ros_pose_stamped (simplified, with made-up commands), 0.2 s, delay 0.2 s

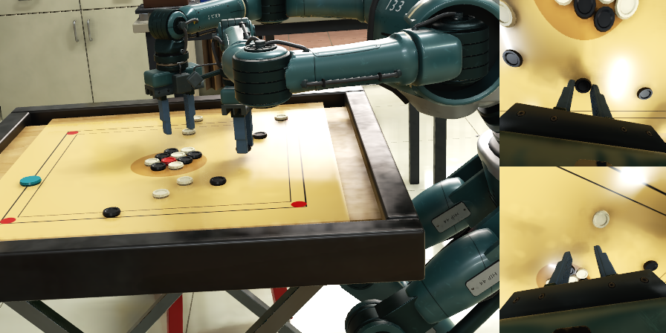R 540 -127 39, 0 1 -100, -85 -53 0, 42. L 401 -1 32, -1 0 -100, -23 -97 0, 30. Base. Camera 330 1510 527, 4 -94 -34, -100 -2 -7
right_pose: {position: {x: 0.5401, y: -0.1265, z: 0.0386}, orientation: {x: -0.876, y: 0.483, z: 0.003, w: 0.002}}
right_gripper: {position: 0.0422}
left_pose: {position: {x: 0.4014, y: -0.0007, z: 0.0319}, orientation: {x: 0.993, y: -0.115, z: -0.003, w: 0.002}}
left_gripper: {position: 0.0302}
base: {forward: 0.0000, left: 0.0000, turn_left: 0.000}

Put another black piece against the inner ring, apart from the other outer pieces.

right_pose: {position: {x: 0.5289, y: -0.2233, z: 0.0417}, orientation: {x: -0.905, y: 0.425, z: 0.001, w: 0.003}}
left_pose: {position: {x: 0.4577, y: 0.0178, z: 0.0322}, orientation: {x: 0.979, y: -0.204, z: -0.002, w: 0.000}}
left_gripper: {position: 0.0291}
